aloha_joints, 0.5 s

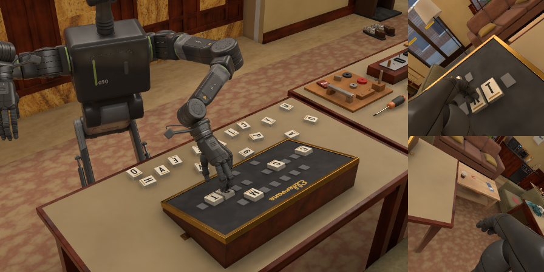R joints 124 88 -82 131 -95 93 -130, 363 -360 216, 0 0 -100, 99 -15 0, 96, tips 15 -12 123, 21 106 124, 4 106 125, -13 107 122, -28 104 102. L joints 110 26 -112 78 56 -63 84, 688 165 84, 18 4 -98, -93 -31 -18, 64, tips 15 -6 124, 23 -84 125, 6 -85 124, -10 -40 66, -21 -39 60. Torso joints 207. Base. Camera 1721 -275 996, -78 30 -55, 36 93 0
[1.912, 0.451, -1.946, 1.355, 0.981, -1.098, 1.466, 0.67, 0.015, -0.006, 0.124, 0.023, -0.084, 0.125, 0.006, -0.085, 0.124, -0.010, -0.040, 0.066, -0.021, -0.039, 0.060, 2.168, 1.538, -1.430, 2.294, -1.656, 1.619, -2.272, 1.00, 0.015, -0.012, 0.123, 0.021, 0.106, 0.124, 0.004, 0.106, 0.125, -0.013, 0.107, 0.122, -0.028, 0.104, 0.102, 0.207, 0.000, 0.000, 0.000]

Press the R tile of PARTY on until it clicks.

[1.992, 0.499, -1.946, 1.448, 1.094, -1.140, 1.399, 0.74, 0.015, -0.005, 0.124, 0.025, -0.091, 0.126, 0.007, -0.091, 0.126, -0.010, -0.040, 0.066, -0.021, -0.039, 0.060, 2.180, 1.543, -1.418, 2.297, -1.644, 1.631, -2.274, 1.00, 0.015, -0.012, 0.123, 0.021, 0.106, 0.124, 0.004, 0.106, 0.125, -0.013, 0.107, 0.122, -0.028, 0.104, 0.102, 0.204, 0.001, 0.000, -0.001]
